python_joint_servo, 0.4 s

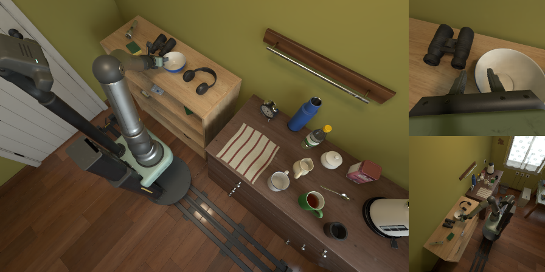R joints -43 14 0 125 -113 24 123, 505 316 965, 79 21 -58, 34 -93 12, 44. Torso joints 428. Base. Camera -4 -474 1844, 29 27 -92, 65 -76 -2
arm.servo_j([-0.753, 0.241, -0.005, 2.177, -1.974, 0.425, 2.152])
arm.gripper.move(0.044)
torso.move(0.428)
base.move(0.000, 0.000, 0.000)

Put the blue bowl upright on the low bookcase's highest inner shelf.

arm.servo_j([-0.736, 0.275, 0.003, 2.165, -2.032, 0.430, 2.206])
